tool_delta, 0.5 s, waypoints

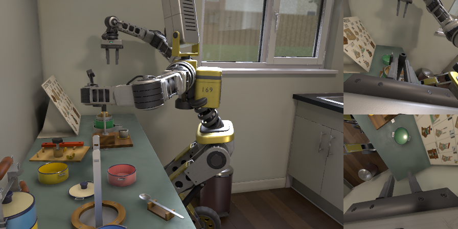R -320 122 1594, 0 100 0, -100 0 2, 36. L -281 230 1201, 0 17 98, 100 0 0, 16. Base. Camera 465, 1 25 97, 100 -3 0

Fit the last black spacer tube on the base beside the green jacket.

R500500500 L450500509500500500493 B500500500
